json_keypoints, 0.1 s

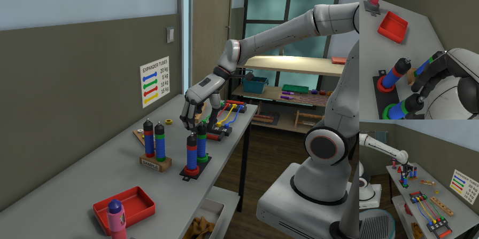R 453 116 143, 1 -1 -100, 46 89 0, 41, tips 21 35 176, 34 98 178, 9 97 178, -14 57 94, -30 56 85. Base. Camera -73 828 567, 61 -68 -41, -75 -66 -1
{"arm": {"points": [451.5, 116.9, 262.8, 439.3, 88.8, 142.8, 467.4, 143.4, 142.8], "thumb": [21.4, 35.1, 176.3], "index": [33.7, 98.2, 178.4], "middle": [8.7, 97.5, 177.6], "ring": [-14.0, 57.0, 93.7], "little": [-30.1, 55.5, 84.8]}, "base": [0.0, 0.0, 0.000]}

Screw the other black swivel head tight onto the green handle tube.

{"arm": {"points": [453.3, 116.8, 261.5, 449.3, 85.8, 141.7, 456.5, 146.5, 141.4], "thumb": [20.7, 35.0, 176.3], "middle": [8.7, 98.0, 177.6], "ring": [-14.1, 57.4, 93.5], "little": [-29.8, 55.7, 84.3]}, "base": [-0.1, 0.0, 0.000]}
